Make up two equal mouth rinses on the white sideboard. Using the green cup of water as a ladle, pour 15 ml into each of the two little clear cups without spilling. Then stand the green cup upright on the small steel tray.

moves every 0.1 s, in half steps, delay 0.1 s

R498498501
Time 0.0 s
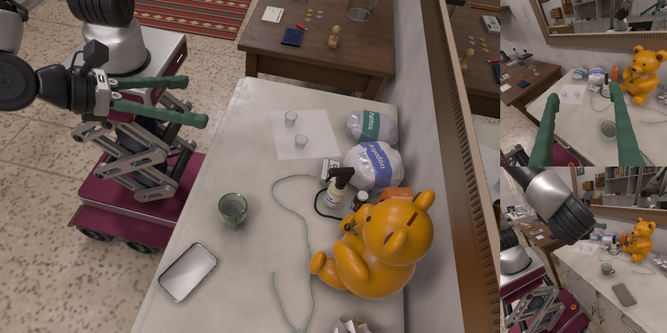C554 R475601363585539535540496408096e398516401

hold
R503502501502502499500
R512504500503504498500
R521506499505506497500e528512480
R528510496507510496500e537512479
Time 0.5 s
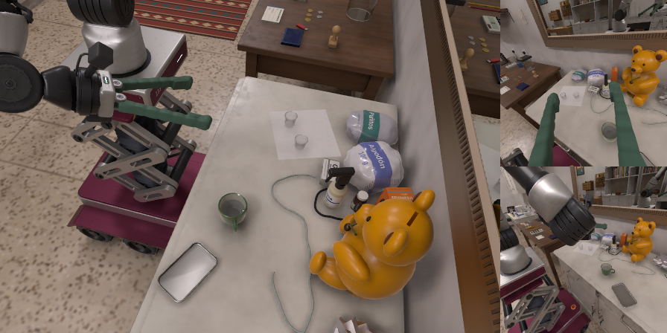C554 R478602363586537534537498407096e399517400

R537514495507512496500e543514478
R543520494510516496500e546516476
R548526493511518498500e552518477
R550532492512520500500e559518477
R550538492513524501500e564520478
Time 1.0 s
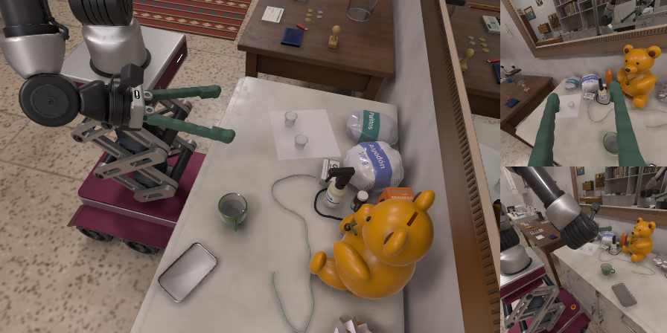C554 R490608361592532524523506403096e409519396

R548546491514528503500e569520482
R546556490513530506500e576524485
R539562490511530510500e582524491
R531570492510532512500e585524496
R523574492510532515500e589526503
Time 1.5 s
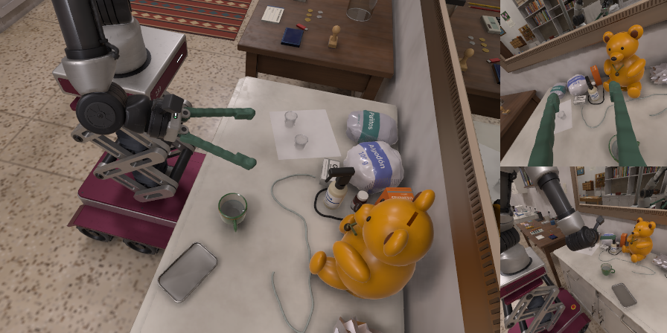C554 R502624358593537503495519402096e425523394

R512578493509532518500e591526509
R501576494507534522500e586524516
R491576496505534523500e588524523
R481570496502530522500e588526527
R472566497501530523500e584524532
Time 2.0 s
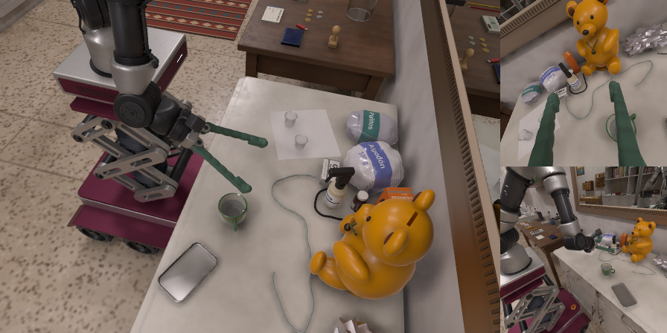C554 R502647356580556477460520411096e445528399

R466558498499528524500e577522536
R461550499496526524500e573522541
R458542498495526522500e569522542
R458532498496524519500e562520541
R461522499496520517500e555518538
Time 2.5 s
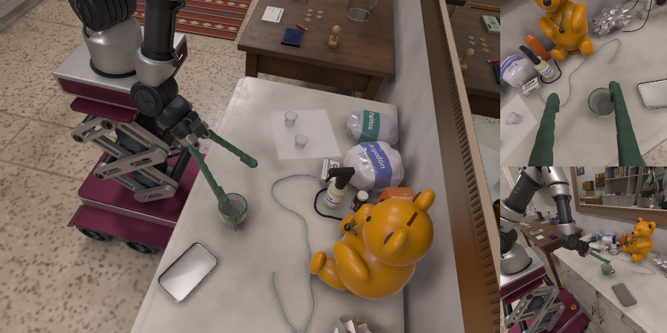C554 R492659356562568460439509421096e459531408

R464518499495516515500e549518536
R468512499496512512500e541518531
R478508499496510509500e533516526
R483504499497508507500e527514521
Re521512515
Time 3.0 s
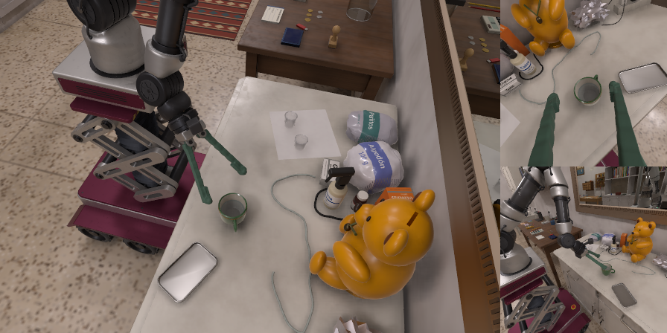C554 R486662356550572452430500428096e465533413

hold
R497500499
hold
hold
hold
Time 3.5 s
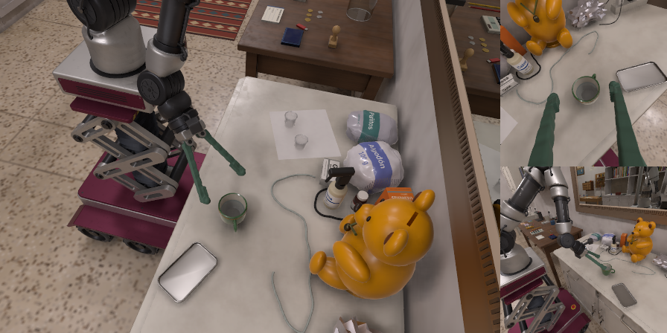C554 R485662356550572452430500429096e466533414

hold
R494498502
hold
hold
hold
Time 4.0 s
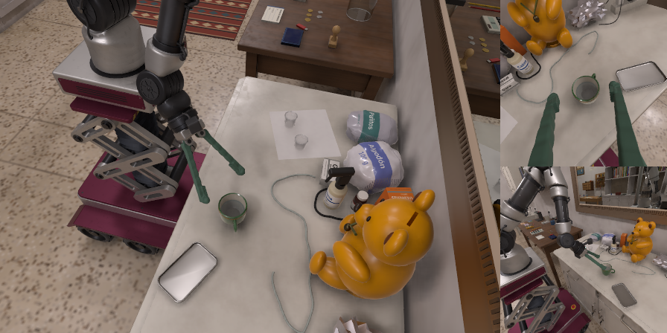C554 R485662356550572452430500428096e465533414

R500504496
R502514492
R508534483
R514548477
R516556476
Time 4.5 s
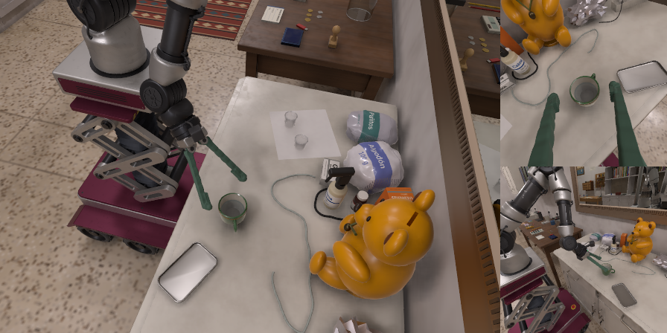C554 R487669352549572452430500428096e470540410

R514556477
R512550481
R510540486
R506522494
R501510497
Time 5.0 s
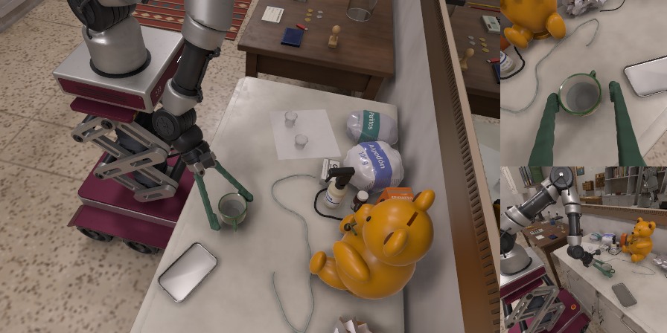C554 R491681348549572452430500429096e477552404

hold
hold
R498498501500500500460
R498498501500500500460
R497500499500500500464
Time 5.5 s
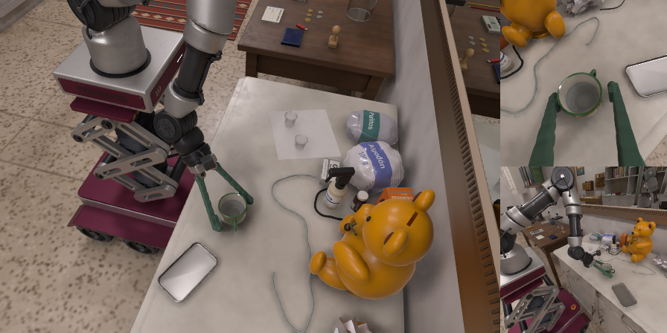C554 R491681348549572451430500429074e477553404

hold
hold
R496500500
hold
hold
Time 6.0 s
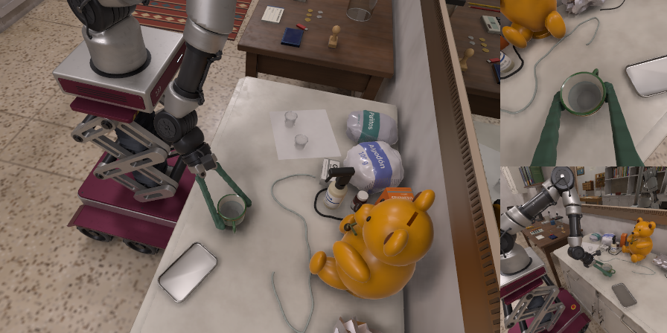C554 R491681348549572451430500429073e477553404

R497498499
R497496502
R501486509
R505476516500498500500
R509470525498492504500
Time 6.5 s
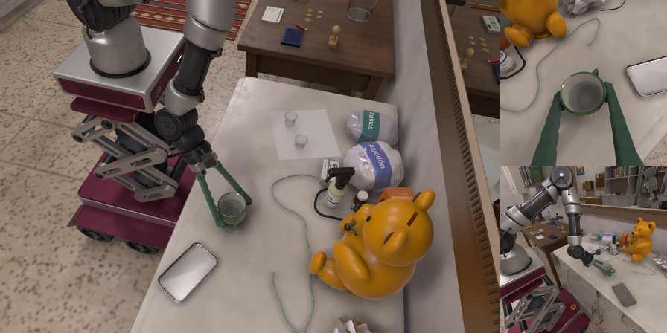C554 R492679350550572452430500428073e476550407

R513470535495486508500
R519470549493480511500
R523470559492476514500
R527474566494474516500
R530478573494474516500
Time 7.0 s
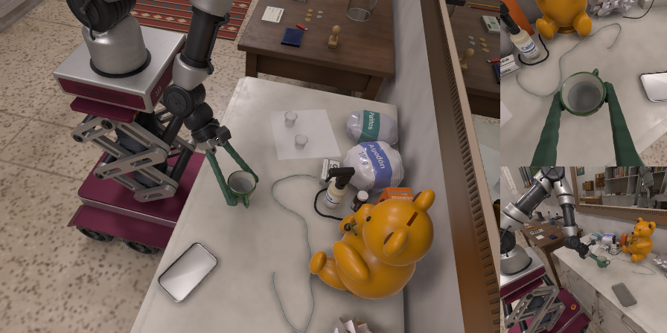C554 R498671363550576458446489416073e477541421

R532482577494474516500e520488587
R533484578495476515500e526498597
R534488580494476513500e530506607
R535490582492476514500e526514612
R532496581492478514500e518516603
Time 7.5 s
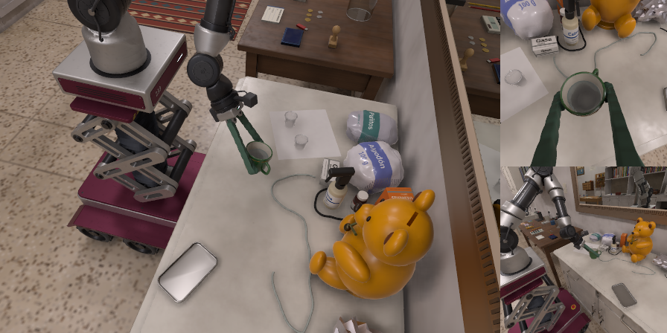C554 R509668387548581465472476407073e481537448

R532496581494478513500e508510587
R533500578494476513500e506514581
R532502577494474516500e504516573
R532504577494474516500e499512558
R530506573492474514500e497508537
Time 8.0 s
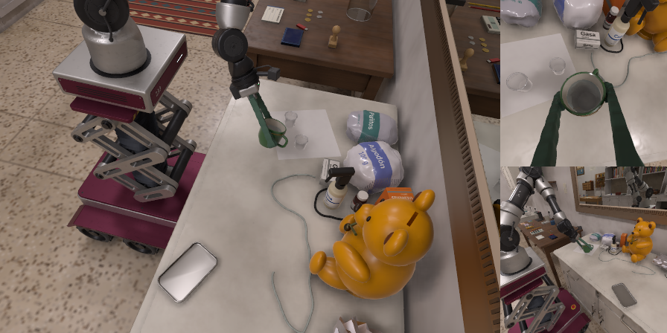C554 R519669408543585471498469405073e479537471

R526510567492474514500e501508521
R521510555495476515500e505510508
R516510544496478512500e510512496
R508510531496482509500e513512487
R504508521498486508500
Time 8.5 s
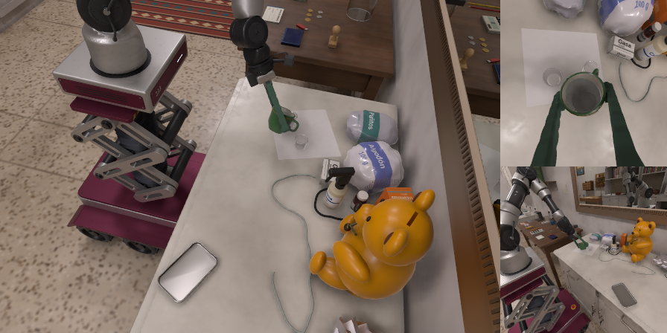C554 R524672420539589475520465408073e477537478

R500506512499490506500
R499502506499494503500
hold
hold
hold
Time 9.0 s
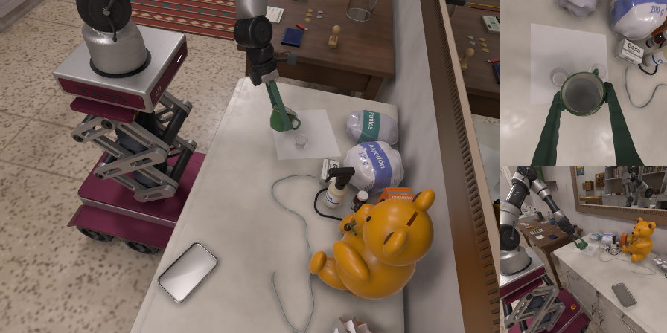C554 R524673421537590476525465410073e477537478

hold
hold
R495500503
hold
R494500502498500501500
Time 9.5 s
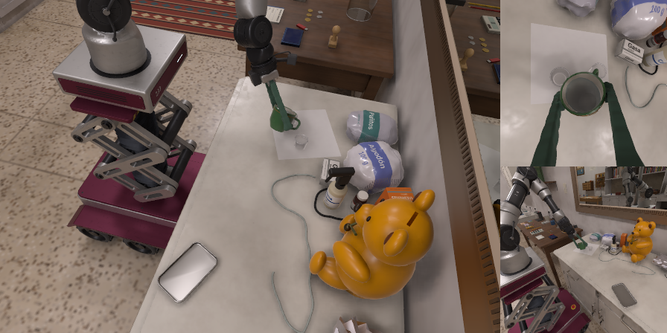C554 R524673421537590476525465410073e477537478

hold
hold
hold
hold
hold
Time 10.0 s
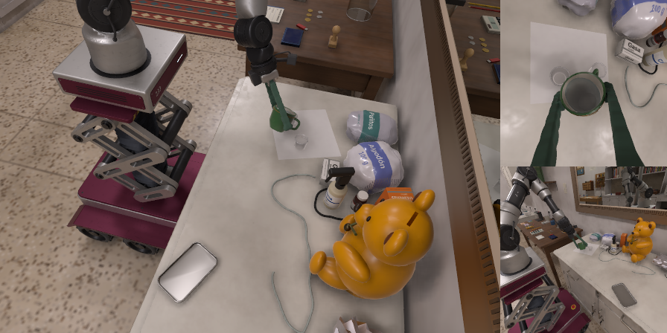C554 R524673421537590475525465410073e477538478

hold
hold
hold
R497500502
R498504504498500501500
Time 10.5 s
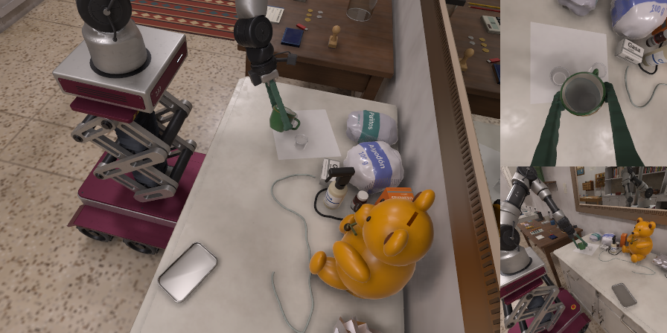C554 R524673421537590475525465410073e477538479

R498506504
R499508506497500502500
R499508503497500502500
R498508504495500503500
R497504502486500511500
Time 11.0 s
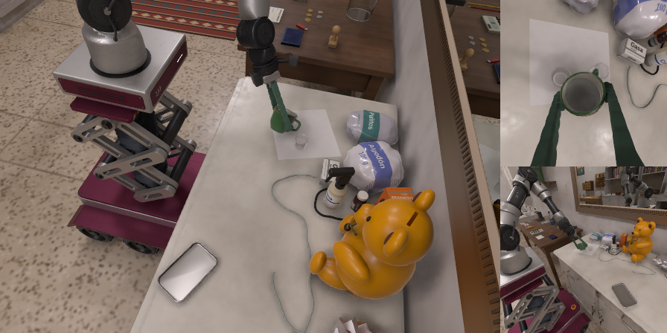C554 R525675422535590473526463411073e479541482

R496498500476500518500
R496494500472500523500
R496494500472500523500
R494492499477500517500
R496494500488500507500
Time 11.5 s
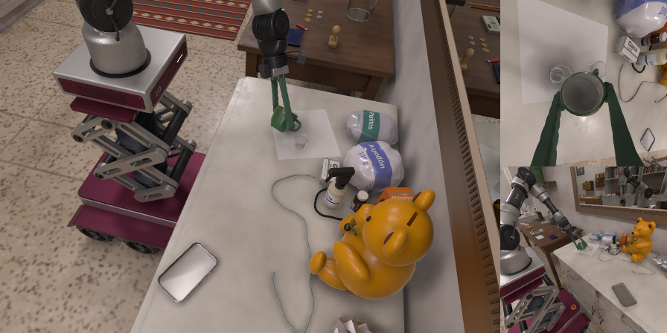C554 R525675422518586452534449421073e478543488

R496500500506500494500
R496506500521500484500
R496504500525498479500
R495504503525498479500
R496502505518500487500
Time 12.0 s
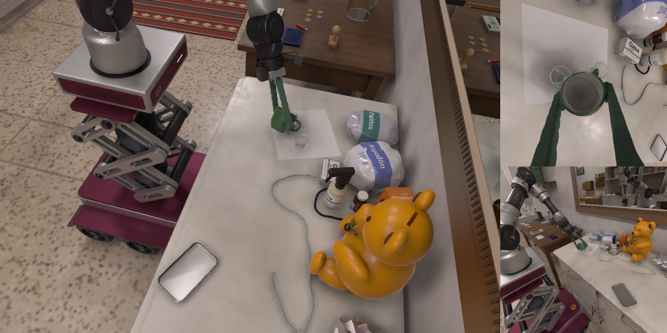C554 R525676422530589466529458414073e478542486

R496500500510500494500
R496500500505500497500
hold
hold
hold
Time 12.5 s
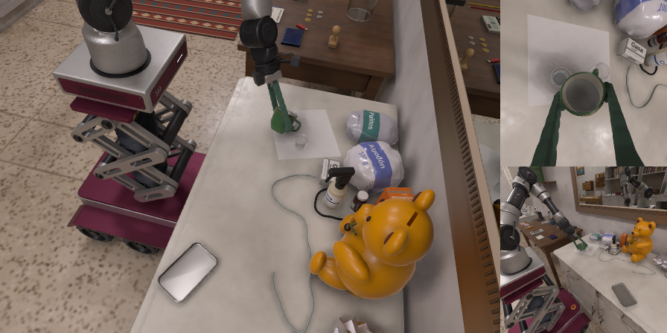C554 R525676422533590470527461412073e479542484

R495498503
hold
hold
hold
hold
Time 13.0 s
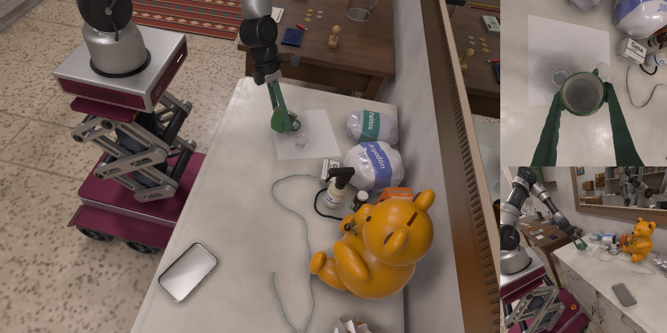C554 R525676422533590470527461412073e478542484

hold
hold
hold
hold
hold
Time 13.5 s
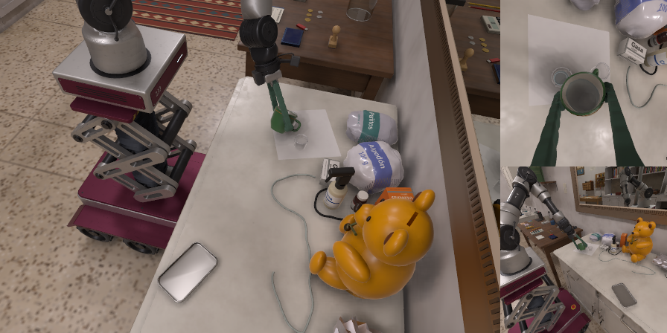C554 R525676422533590470527461412073e478542484

hold
R494498499
R493498497500498500500
R491494489500496500500
R489490479498494501500
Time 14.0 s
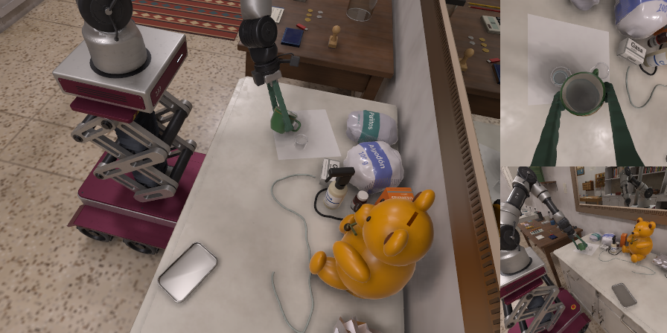C554 R525675421533590470528461413073e478541483

R489488464498490501500e519498443
R492486450498486501500
R503486437498482501500
R513488430497478502500
R521494432497478502500
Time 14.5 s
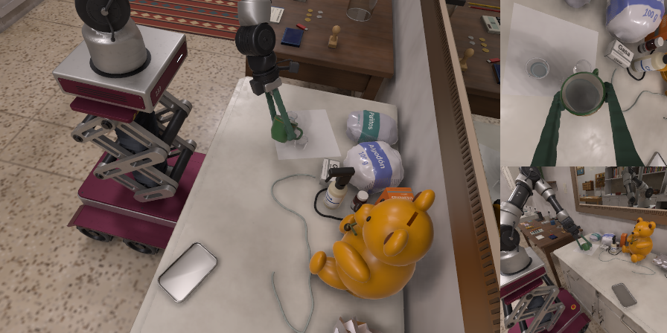C554 R526672406536590474542460419073e481539470

R526500443498478501500
R526506460498480501500
R523508476497482499500
R515508493497486499500
R507506503498490501500
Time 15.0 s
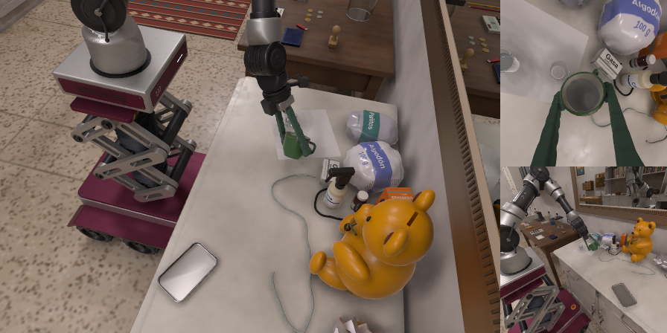C554 R533674396539590479555459428073e485542458

R502504506
hold
hold
hold
hold
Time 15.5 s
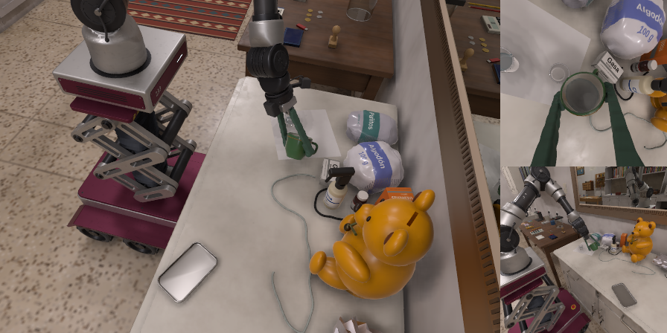C554 R534674397539590479557459429073e485543458

hold
hold
hold
hold
hold
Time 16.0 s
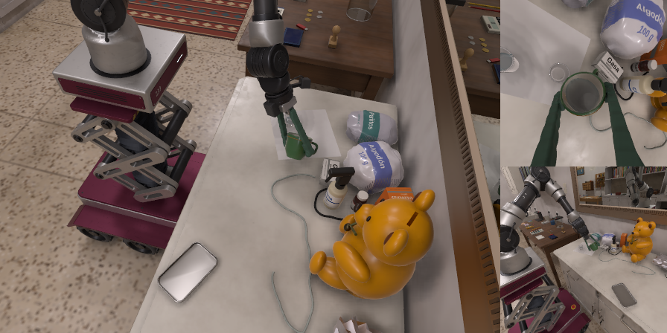C554 R534674397539590479557459429073e485543458

R495502503
R496506505498500501500
R499508506
R502510506496500500500
R499510506
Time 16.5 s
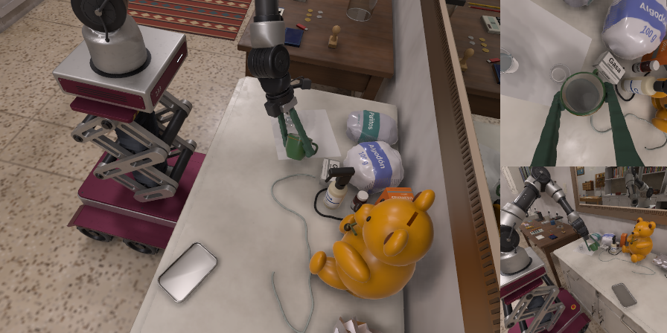C554 R535676398538590478557458430073e486545460

R499508506494500502500
R498504504483498506500
R497500502470500509500
R495496503464500511500
R497492502464500511500
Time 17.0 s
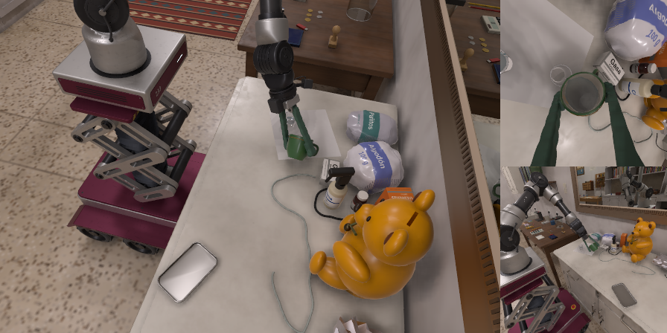C554 R535677398533586461561449439073e488552476

R496492500472500508500
R494496502484500505500
R494502502506500498500
R493506500525500491500
R492508498533500489500
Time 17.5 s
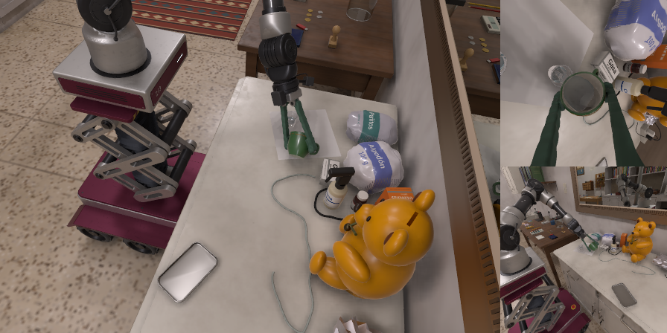C554 R536676398532585457561447441073e488554481

R494506502531500490500
R495502503522500493500
R495500503514500496500e503486422
hold
hold
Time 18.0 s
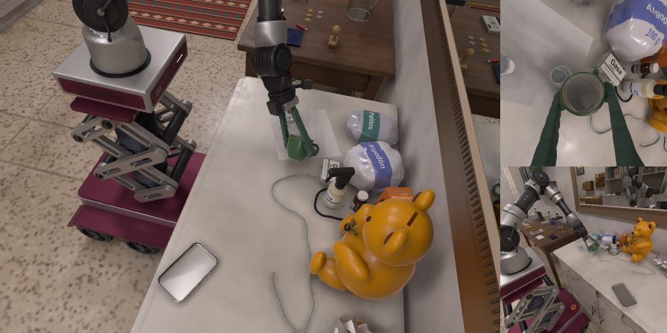C554 R536677398537589473558455432073e488547465

hold
hold
hold
hold
hold
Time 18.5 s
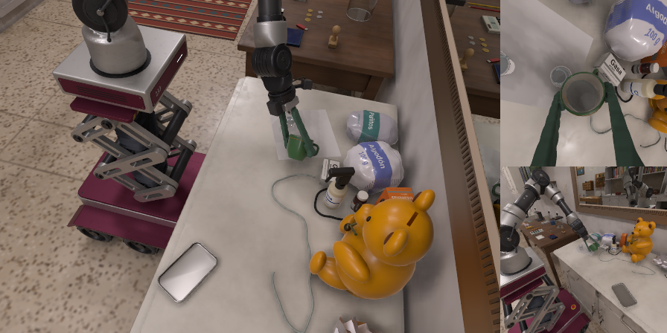C554 R536677398537589473558455432073e488547464

hold
hold
hold
hold
hold
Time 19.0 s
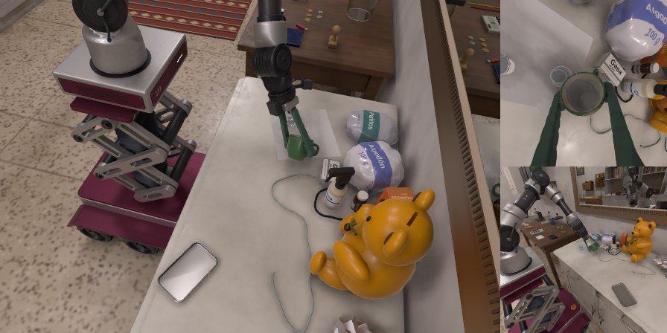C554 R536677398537589473558455432073e488547465

hold
hold
R492498503
R491496501
R491490501501502502500
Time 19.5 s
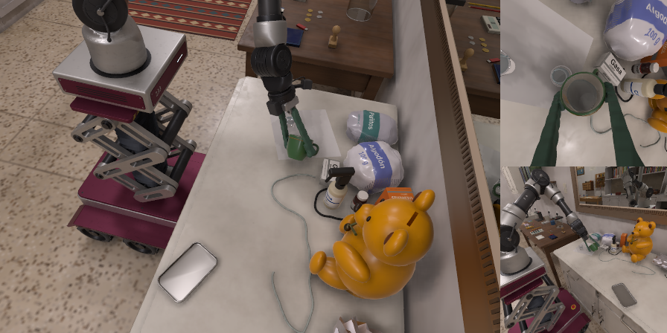C554 R535677398537589472558455432073e487547465

R486482504501506502500
R480474513500510500500
R472474527500514500500
R467476545498516501500
R465484557498516501500
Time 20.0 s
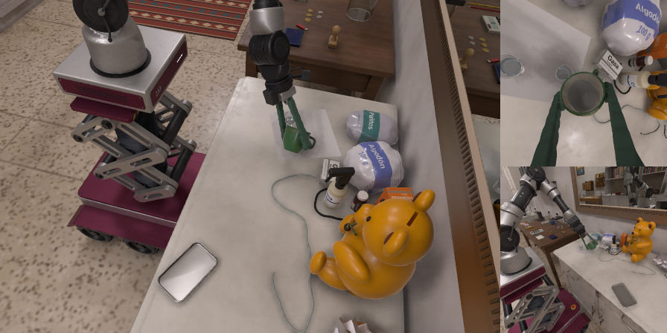C554 R530670405533589468549455426073e481539469

R469494563498516501500
R473502562498516501500
R478506552498514501500
R485508543499512503500
R489510531501508502500
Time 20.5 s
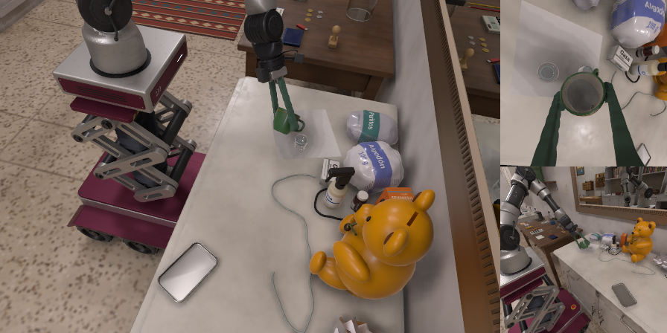C554 R525671419528589463540454420073e476538483

R492508521500506500500
R493506511
hold
R496500500
hold
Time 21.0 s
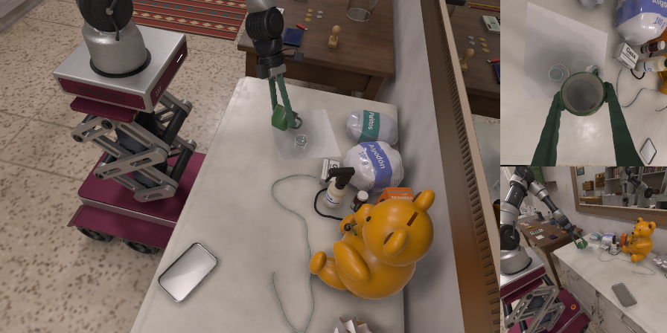C554 R525672421527589462538454420073e476539485

hold
hold
hold
hold
hold
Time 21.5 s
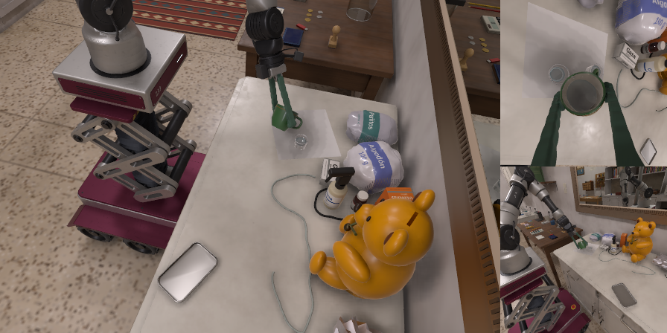C554 R525672421527589462538454420073e476539485

hold
hold
hold
hold
R497502502
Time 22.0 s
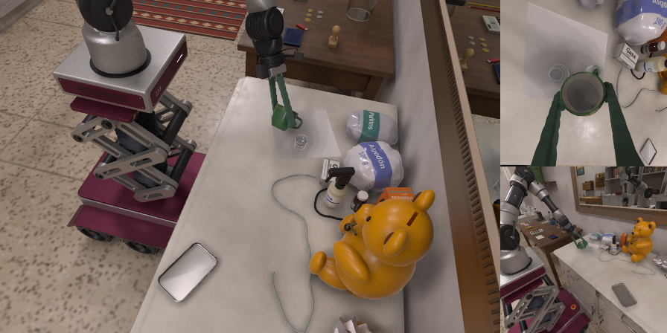C554 R525672421527589462538454420073e476539485

R497504502498500501500
R498506504
R499508506498500501500
R499508506
R498508504495500503500
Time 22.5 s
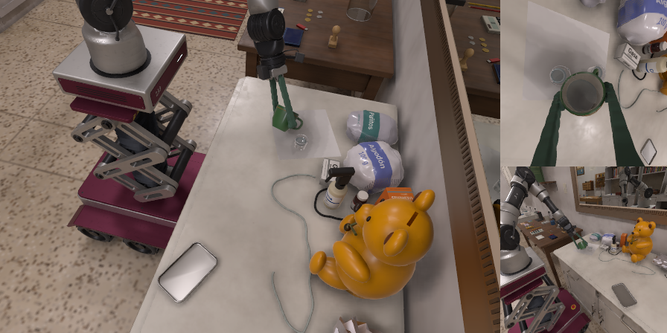C554 R526674422526588461538454420073e477541486

R495504503485500510500
R497498502475500516500
R497494502470500519500
R496492500473500517500
R496496500494500502500
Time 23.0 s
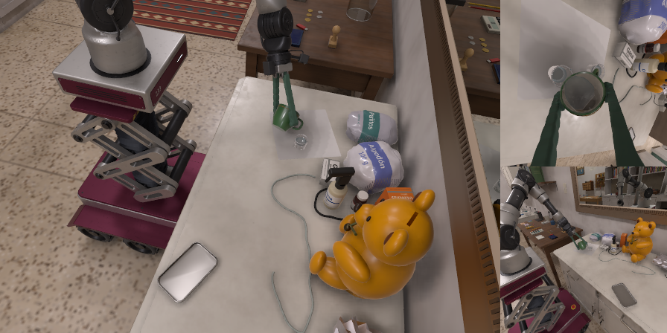C554 R526674422514581444546444431073e478545491

R496502500518500487500
R494504499530498481500
R496504500530498481500
R497502502520500487500
R494502502508500495500
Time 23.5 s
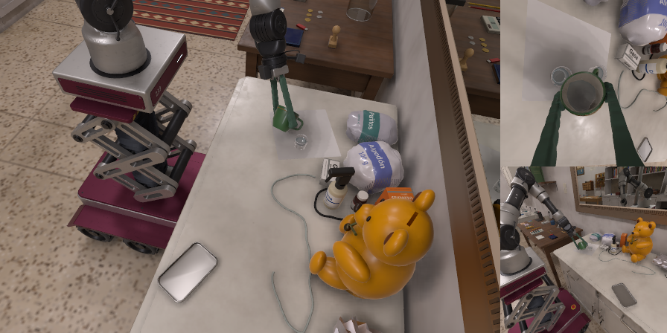C554 R526674422527588462538454420072e477542488

hold
hold
hold
hold
hold
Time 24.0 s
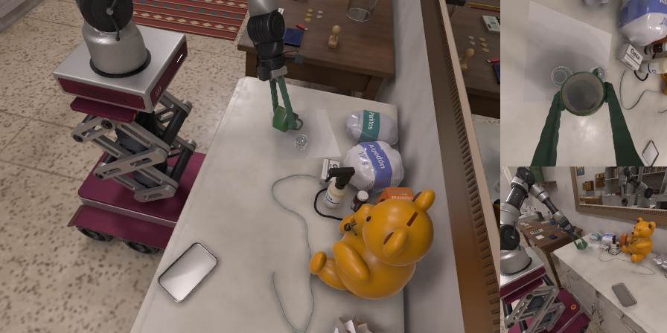C554 R526675422527589462538454420073e477542488

hold
hold
hold
hold
hold
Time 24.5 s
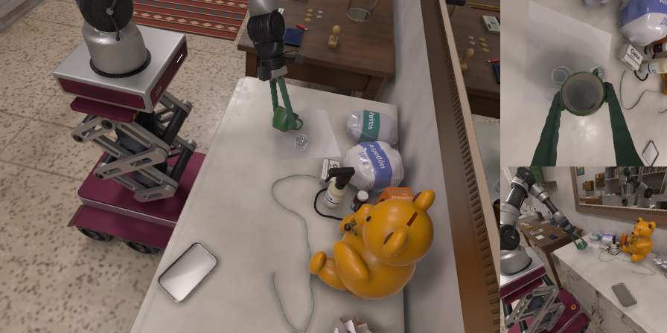C554 R526675422527589462538454420073e477542488

R494498499
R491498494
R484494482501504497500
R476492470503510493500
R468490457504516488500
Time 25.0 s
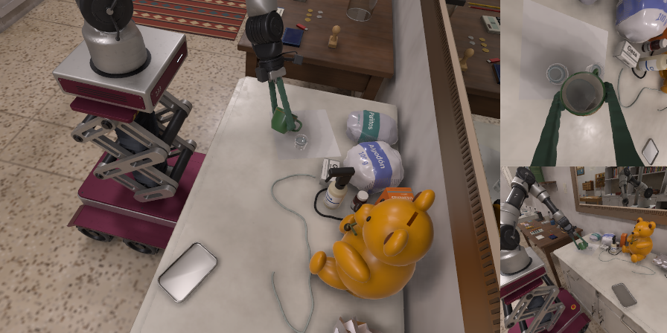C554 R524673418528588462534454418072e478542487

R462488444505520485500
R458488434505524482500e528514454
R455488429506526484500e529510441
R453490426506524484500e531514437
R455490425506522484500e533516429
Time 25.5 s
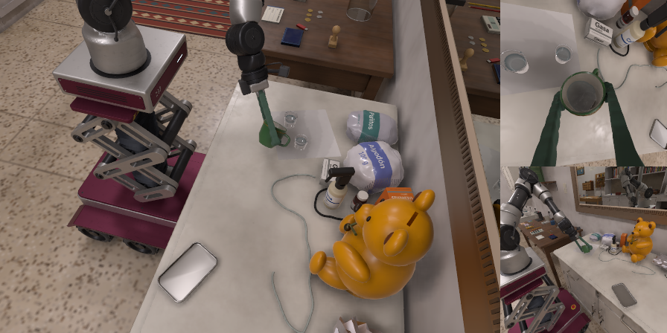C554 R513671400533586460508456411072e482544480

R454492423506524484500e530514424
R452492421506524484500
R452494421506522484500
R455494422506522484500
R454496420506522484500
